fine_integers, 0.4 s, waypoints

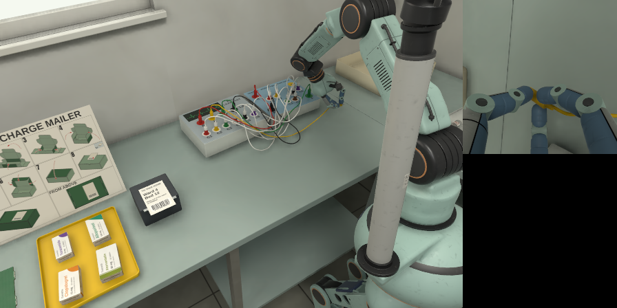R 462 -215 72, -27 -52 -81, 38 72 -58, 10, tips 0 -17 147, 10 -1 143, -11 5 145. Base. Camera -297 667 785, 67 -35 -65, -51 -86 -6
46156,-21508,7236,-6883,-27752,8952,1019,0,-1748,14676,997,-82,14305,-1060,519,14534,0,0,0

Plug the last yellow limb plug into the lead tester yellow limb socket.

45409,-21492,2819,-6489,-27254,10000,0,0,-1756,14679,-286,-14,13722,289,53,13793,-2,15,0
